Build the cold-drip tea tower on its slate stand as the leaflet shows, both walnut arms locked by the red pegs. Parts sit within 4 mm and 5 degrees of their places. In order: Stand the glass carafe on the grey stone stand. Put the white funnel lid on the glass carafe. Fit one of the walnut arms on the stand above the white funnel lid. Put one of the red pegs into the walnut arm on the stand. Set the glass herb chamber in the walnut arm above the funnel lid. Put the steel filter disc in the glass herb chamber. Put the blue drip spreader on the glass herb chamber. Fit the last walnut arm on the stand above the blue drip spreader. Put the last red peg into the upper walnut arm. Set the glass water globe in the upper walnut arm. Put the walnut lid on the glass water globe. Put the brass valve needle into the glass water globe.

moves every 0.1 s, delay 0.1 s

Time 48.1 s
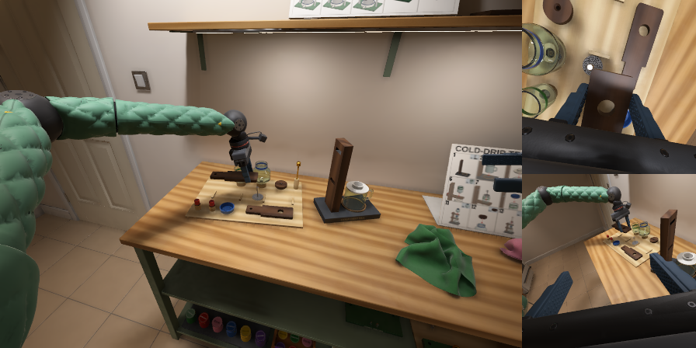C531 R600553337420528552556507582110e675627226 L493615435521598499491501400058e378536366

L537461475500499500500e523481508
L540462474500498500500e527481509
L541464475e530482510
L542466475500499500500e532483510
L543467476500499500500e534482510
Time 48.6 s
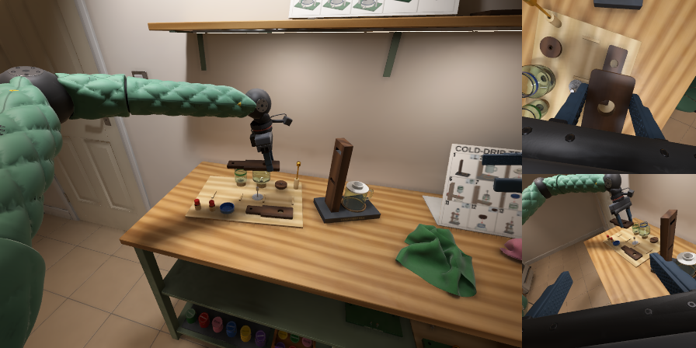C531 R600553337420528552556507582110e675627227 L511598424521598499494500400058e386527368

L544469476500498500500e537483510
L546471476500498500500e539484510
L546474477500498500500e541485509
L548475478e544485509
L548477479500498499500e545486508
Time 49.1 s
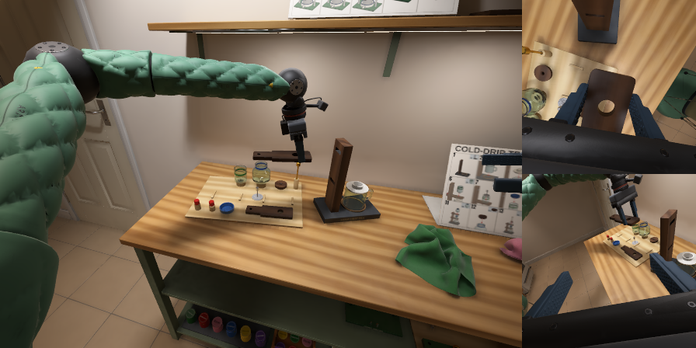C531 R600553337420528552556507582110e675627227 L536582411520598500497500400058e407515372

L551479479e549487507
L552482480500498500500
L553486482500498500500
L554489483
L554494486500498499500e557497504
